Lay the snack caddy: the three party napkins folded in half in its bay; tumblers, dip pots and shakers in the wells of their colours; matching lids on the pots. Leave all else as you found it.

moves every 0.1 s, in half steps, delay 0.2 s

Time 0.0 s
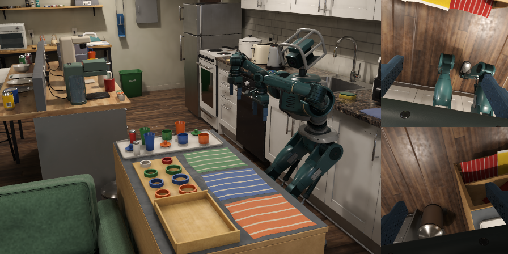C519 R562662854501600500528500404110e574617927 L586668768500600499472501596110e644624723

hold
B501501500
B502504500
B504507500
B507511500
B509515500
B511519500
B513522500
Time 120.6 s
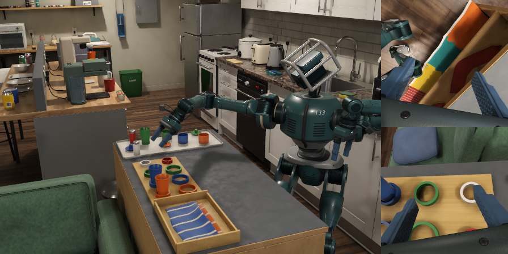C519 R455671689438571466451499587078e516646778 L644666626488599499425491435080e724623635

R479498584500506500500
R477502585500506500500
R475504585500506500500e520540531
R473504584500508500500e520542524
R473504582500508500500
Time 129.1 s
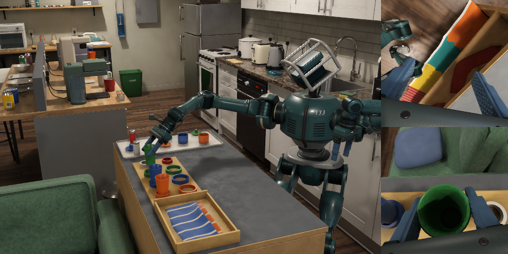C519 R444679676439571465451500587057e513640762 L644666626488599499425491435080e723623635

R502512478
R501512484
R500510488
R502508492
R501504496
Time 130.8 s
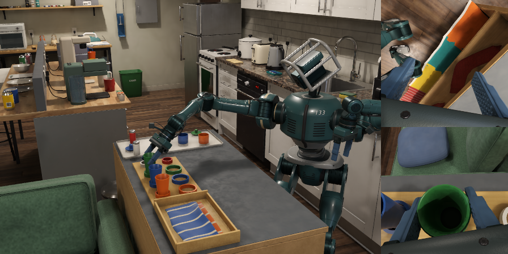C519 R445686669439571465450500586057e513640754 L644666626488599499425491435080e723623635

R500512500
R500508500
R500506500
hold
hold
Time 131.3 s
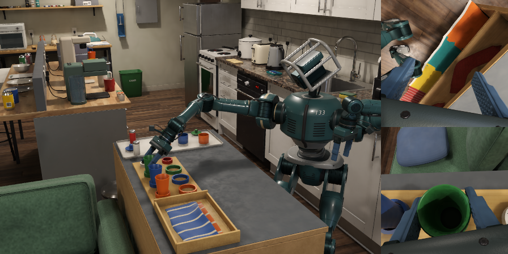C519 R445689669439571465450500586057e513641754 L644666626488599499425491435080e723623635

R500504500500498500521
hold
hold
hold
hold
hold
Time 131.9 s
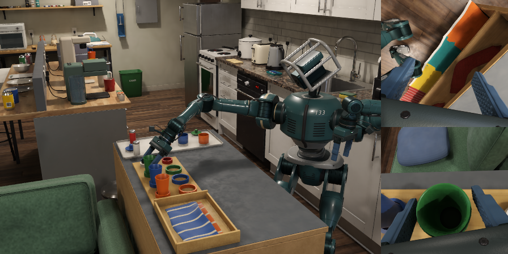C519 R445689669439571464449500586078e513641754 L644666626488599499425491435080e723623635

R504490503
R511478506
R516464509
R522454515500502500503
R528448524500502498500
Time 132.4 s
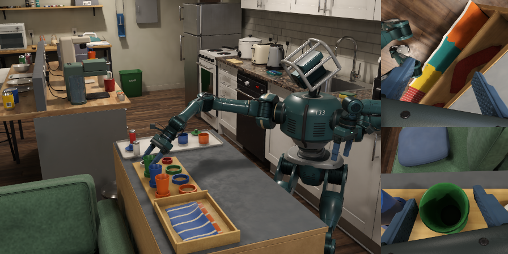C519 R446686670439571464449500586078e513641755 L644666626488599499425491435080e723623635

R532450533501502496500e506490540
R537466550503504495500e507498548
R538482563504506493500
R539494571504506493500
R540498575504506491500
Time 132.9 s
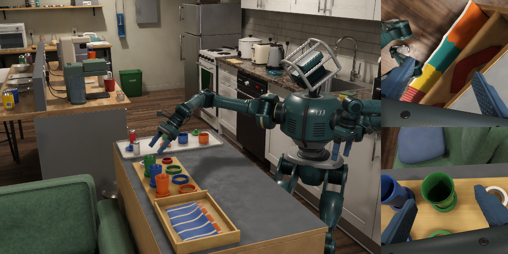C519 R455674679440573466451500587081e514639765 L644666626488599499425491435080e723623635

R541500578504508491500
R541502578506508491500
R541502578506508491500
R541500578504506491500
R541500578504506489500
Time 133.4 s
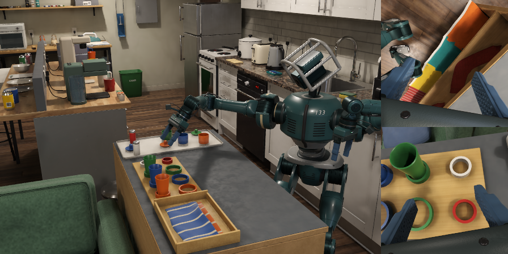C519 R467673700443578473457500590081e518649782 L644666626488599499425491435080e723623635

R542500576506508489500e522544535
R542504576506508491500e524550533
R542506576504506491500e528550534
R544510576504504489500e530548533
R544514574504504489500e534542533
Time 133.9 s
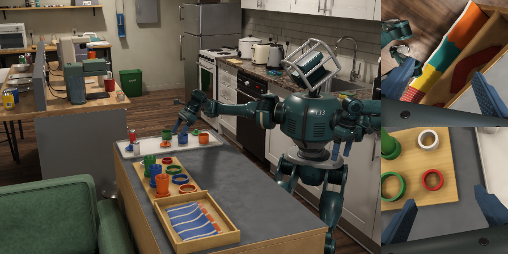C519 R478673721448583479463500593081e524662794 L644666626488599499425491435080e724623635

R545516572504504491500e541528541
R547516573504504491500e547514548
R547516573504504489500e554506556
R545516572504502489500e560498555
R544516574504502491500e570492557
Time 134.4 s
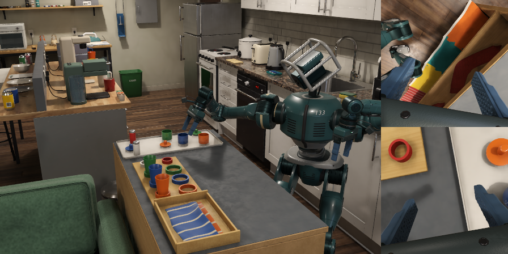C519 R491676741455588484467501594081e535671805 L644666626488599499425491435080e723623635

R544514574502504490500e578484559
R547514573502504490500e583476554
R545514570504504491500e591470553
R538512563504504493500e582470539
R532510553502502492500e565486523
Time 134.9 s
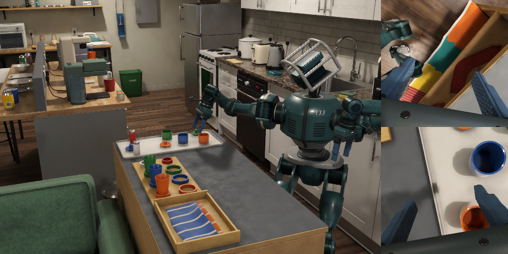C519 R503680761462592488470500595081e555669821 L644666626488599499425491435080e723623635

R523508539501502494500e544504513
R515506527
R509502514
R503500505500500498500
hold
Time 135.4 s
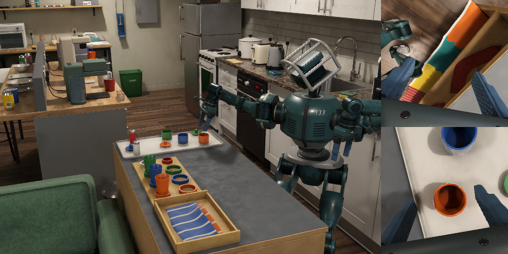C519 R510682772466594490472500596081e571666827 L644666626488599499425491435080e723623635

hold
R500506500
R500514500500500500497
R502520500
R502526500
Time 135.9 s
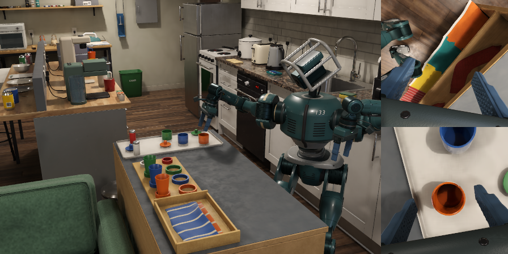C519 R511683773467594490472500596081e572666827 L644666626488599499425491435080e723623635

R502532502
R502536502e513528496
R504534503e501566484
R502528502502500500500e482596466
R500522502e471610449
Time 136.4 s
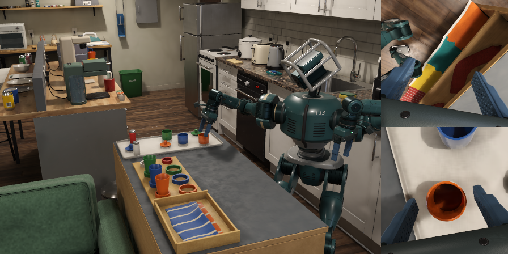C519 R511691773467594490472500596078e576670827 L644666626488599499425491435080e724623635

R500514500e465602440
R500506498e476560458
Re491518486
hold
hold
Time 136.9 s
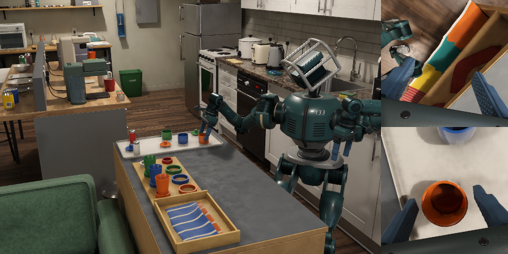C519 R511696773467594490472500596078e570695816 L644666626488599499425491435080e723623635

R500500500500500500494
hold
R500500500500500500494
R500500500500500500494
hold
R500500500500500500494
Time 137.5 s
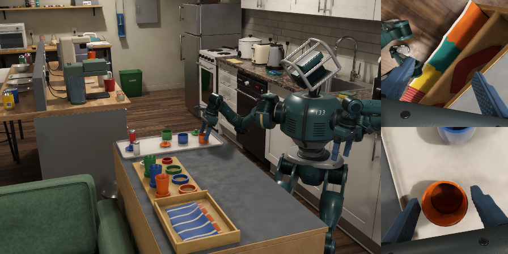C519 R511696773467594490472500596071e570695815 L644666626488599499425491435080e724623635

hold
R500500500500500500494
hold
R500500500500500500494
hold
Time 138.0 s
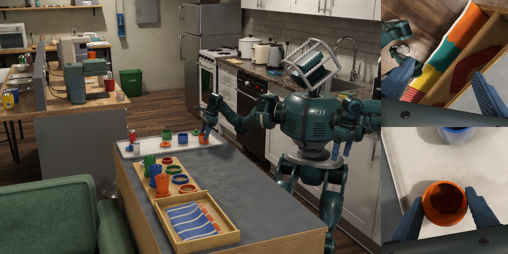C519 R511696773467594490472500596057e570694815 L644666626488599499425491435080e724623635

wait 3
R500490500
R500478500e490480510
R500466498e486464518
R501458496e482456519
R498454489e473452515
R494456478500498500500e465448511
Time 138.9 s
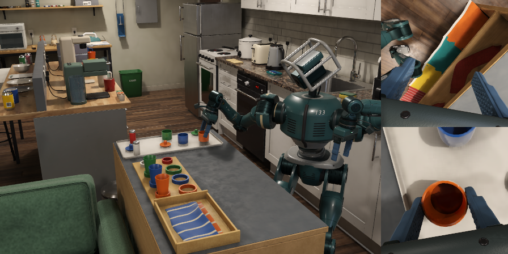C519 R511691773467594490472500596057e568690817 L644666626488599499425491435080e723622635

R492466460500496500500e465442511
R491478445500494500500e467436512
R488488436498494500500e468432508
R487494432498494500500e462434498
R488494430500492500500e457434491
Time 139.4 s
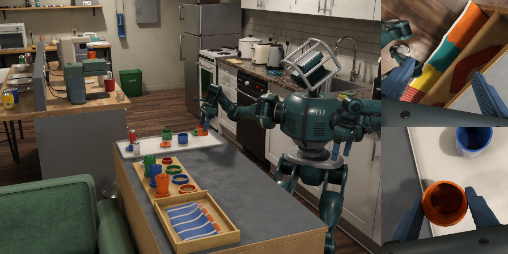C519 R510681765467594490469499595057e559675821 L644666626488599499425491435080e723623635

R488494430500492500500e453438482
R488496428498492500500e450448474
R486498428498492502500
R488500430500492502500
R488502430500492500500
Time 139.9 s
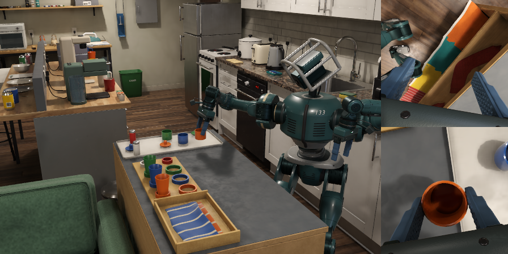C519 R506680746469594487463500593057e546657817 L644666626488599499425490435080e723622635

R488502430500492500500
R488502430500492500500
R490502431500492502500
R488502430500492502500
R488502430500490500500
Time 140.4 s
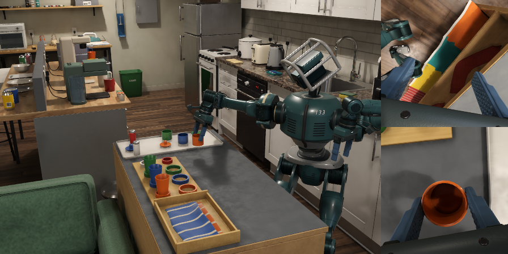C519 R503680728469594485456500590057e531653804 L644666626488599499425491435080e724622635

R490502431500490500500
R490502431500492502500
R488502430500492502500
R488502430500490500500
R488502430498490500500
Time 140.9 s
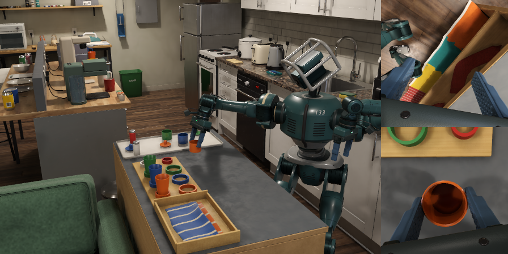C519 R499681707470594483448500586057e520651787 L644666626488599499425491435080e724622635

R490502431498492500500
R490502431500492502500
R488502430500492502500e488496436
R488504430500492500500e490492437
R488502430500490500500
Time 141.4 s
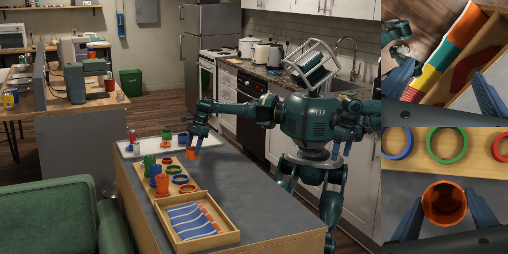C519 R495682688472594480441500581057e513652770 L644666626488599499425491435080e724622635

R490502431500490502500
R490502431498492502500
R490502431498492500500
R489502434500492500500
R490502439500492502500
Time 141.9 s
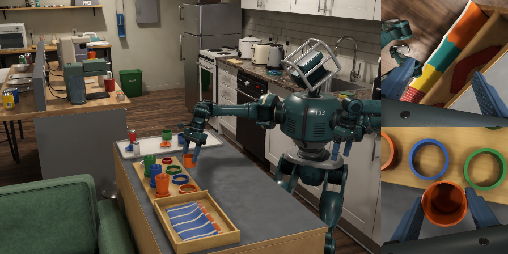C519 R492683670474594478435500576057e512651752 L644666626488599499425491435080e723623635

R491502445500494502500
R491502451500494502500
R494500460498494502500
R494500468498496500500
R495500476500498500500
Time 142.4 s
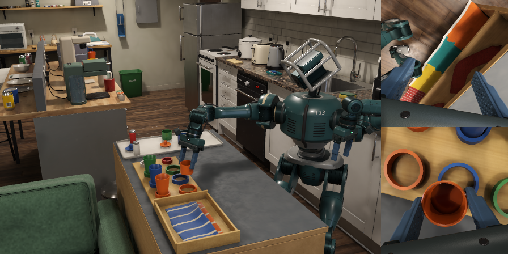C519 R489684653476594477430500571057e513651736 L644666626488599499425491435080e723623635

R497498483500498500504
R500498492
hold
R500500500
hold
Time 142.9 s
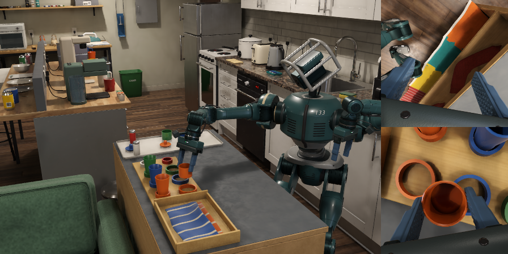C519 R488684646477594475428500569056e515650730 L644666626488599499425491435080e723623635

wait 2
R501500496
R502502488
R502502480
R503504476
R504504470
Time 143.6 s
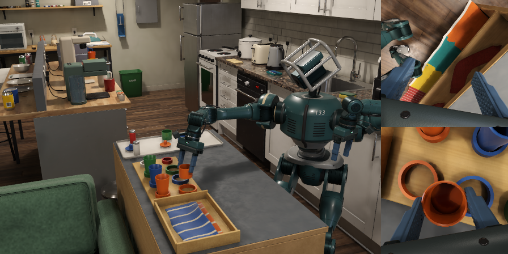C519 R488685644477594475428500569056e515650729 L644666626488599499425491435080e723623635

R505504466500500502500
R505504464
R505506466
R504508472
R502508478
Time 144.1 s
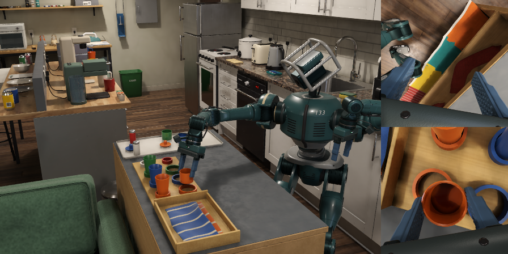C519 R489686635476594475428500569056e518650721 L644666626488599499425491435080e723623635

R502508482
R503508484
R502508488
R502504492
hold
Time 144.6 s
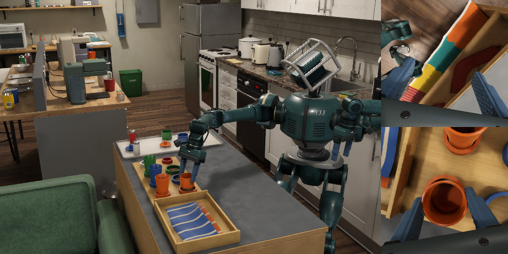C519 R490689630476594475428500569056e522650715 L644666626488599499425491435080e723623635

R500500500
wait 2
R500502500
R500504500
R500508500
R500510500
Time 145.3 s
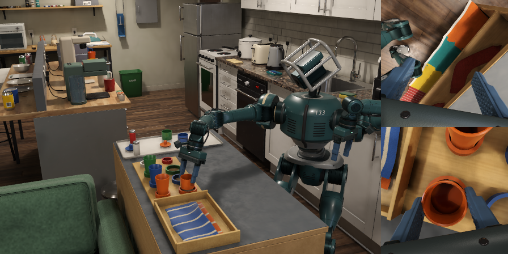C519 R490689629476594475428500569056e522651714 L644666626488599499425491435080e723623635

R500510500
R500510500
R500512500
R502512500
R502510500
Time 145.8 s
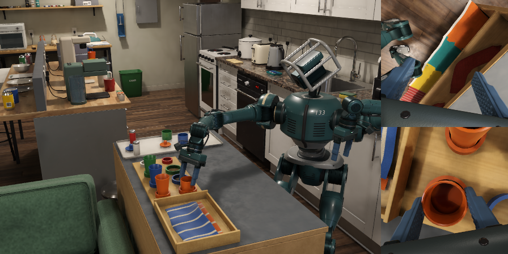C519 R490692629476594475428500569056e522652714 L644666626488599499425491435080e723623635

R500510500
R500508500
R500508500
hold
hold
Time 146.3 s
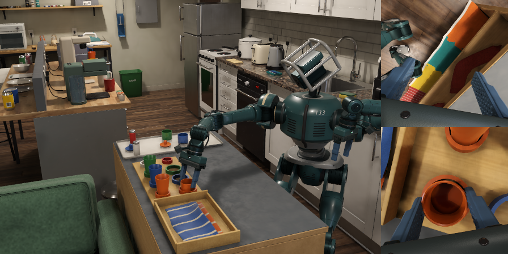C519 R490694629476594475428500569056e522653714 L644666626488599499425490435080e723623635

R500506500502500500520
R500502500
hold
hold
hold
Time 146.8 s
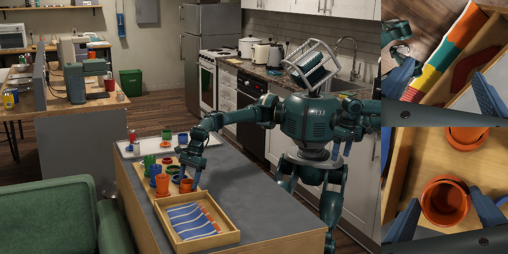C519 R490695629476594475428500569069e522653714 L644666626488599499425491435080e723623635

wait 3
R502488502
R503474505
R504460509
R505454515500500500503
R505456534500502500500
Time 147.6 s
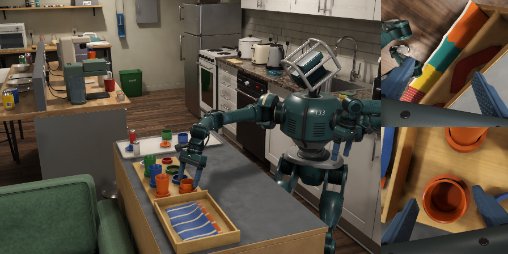C519 R490692630476594475428500569076e522652715 L644666626488599499425491435080e723623635

R503466554500506498500
R500478571500508498500
R498488581500508500500
R497494587500510500500
R496498589500510498500
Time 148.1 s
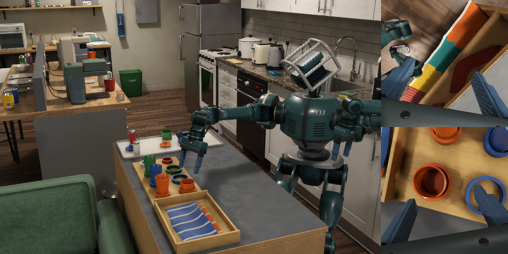C519 R491682641475594476430500572079e517649725 L644666626488599499425491435080e723623635

R498498589500510498500
R498496589502510498500
R497496587502508498500
R496498589500508498500
R498498589500510498500
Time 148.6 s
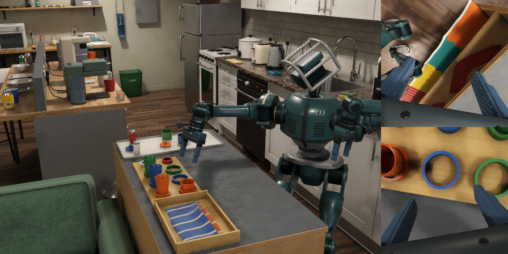C519 R491680666473594478437500578079e512650748 L644666626488599499425491435080e723623635

R498496589500510500500
R497496587500510500500
R494496589500510498500
R492498588502510498500
R492502588502508498500
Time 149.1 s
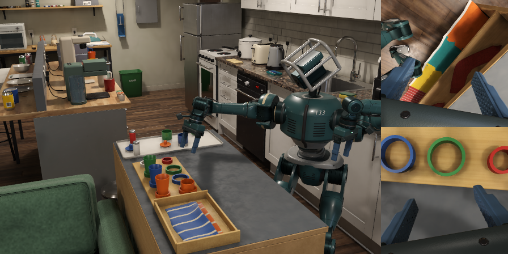C519 R490679690471594480444500583079e514651771 L644666626488599499425491435080e723623635

R490504588500508500500
R488504587500510500500
R488504587500510500500e538506567
R490504588500508500500e542508566
R490506588500508498500e545508562
